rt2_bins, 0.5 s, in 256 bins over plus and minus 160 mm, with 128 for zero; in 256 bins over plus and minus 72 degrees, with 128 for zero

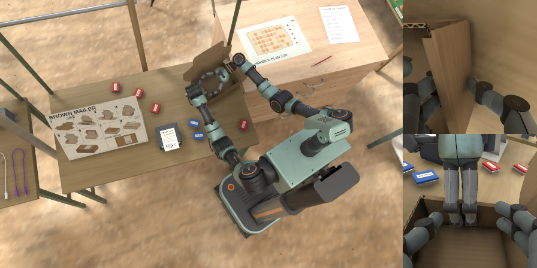R 642 75 82, -1 89 -46, 97 12 21, 67, tips 0 -43 146, 12 39 147, -12 42 147. L 638 125 34, 21 -29 -94, 3 96 -29, 8, tips 0 3 145, 12 -23 146, -12 -20 146. Base. Camera 40 595 1601, 24 -22 -95, -54 -84 6

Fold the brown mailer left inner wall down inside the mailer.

0 129 96 153 128 128 128 118 128 128 128 128 128 127 128 128 128 128 128 128 128 128 128 246 128 128 128 128 128 128 128 128 128 128 128 128
